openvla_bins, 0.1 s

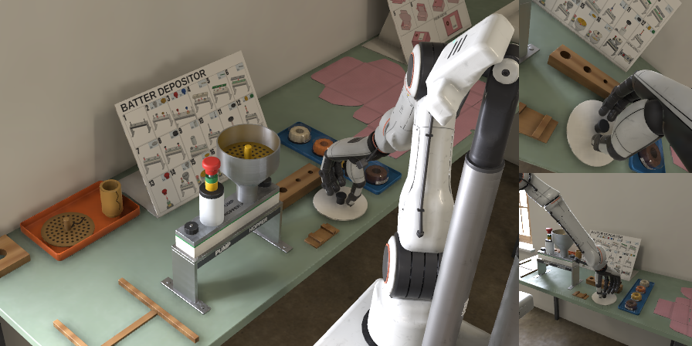R 208 52 2006, -3 80 60, -68 -45 57, 38, tips 21 37 177, 30 96 178, 6 97 178, -18 98 173, -39 100 155. Base. Camera 1276, 3 -80 -60

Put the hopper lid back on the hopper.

128 129 129 128 128 128 29 128 130 128 128 125 128 128 125 128 128 125 128 128 125 128 128 128 128
